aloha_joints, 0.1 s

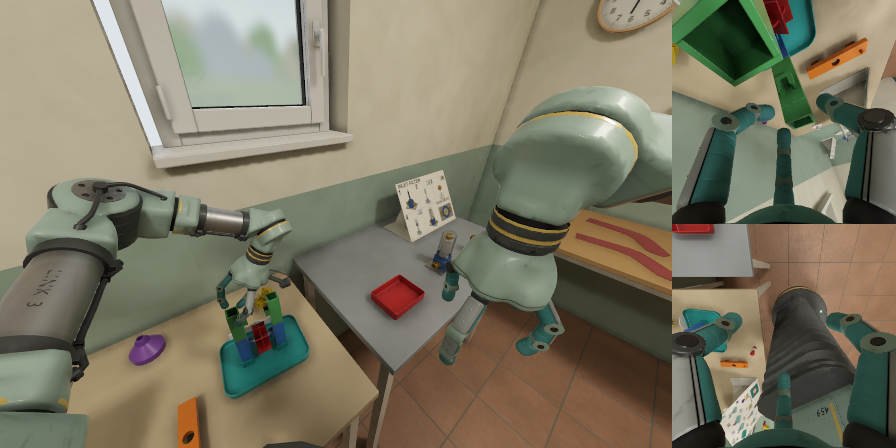R joints 114 35 -78 124 -102 123 33, 345 -126 409, 2 0 -100, -95 -31 -2, 104, tips 0 -60 147, 52 30 146, -52 30 147. L joints 109 39 -127 95 -118 119 -127, 448 353 217, -34 41 -85, -72 -69 -5, 44, tips 0 49 146, 18 -10 146, -18 -10 147. Torso joints 407. Base. Head 12 30. Camera 116 19 687, 85 17 -50, 20 -98 0
[1.903, 0.673, -2.220, 1.653, -2.053, 2.073, -2.221, 0.31, 0.000, 0.049, 0.146, 0.018, -0.010, 0.146, -0.018, -0.010, 0.147, 1.996, 0.608, -1.366, 2.160, -1.786, 2.140, 0.576, 0.73, 0.000, -0.060, 0.147, 0.052, 0.030, 0.146, -0.052, 0.030, 0.147, 0.407, 0.000, 0.000, 0.000, 0.201, 0.518]

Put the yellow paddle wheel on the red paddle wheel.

[1.967, 0.659, -2.230, 1.634, -2.028, 2.119, -2.260, 0.31, 0.000, 0.049, 0.146, 0.018, -0.010, 0.146, -0.018, -0.011, 0.147, 1.996, 0.608, -1.366, 2.160, -1.786, 2.139, 0.576, 0.73, 0.000, -0.060, 0.147, 0.052, 0.030, 0.146, -0.052, 0.030, 0.147, 0.407, 0.000, 0.000, 0.000, 0.203, 0.518]
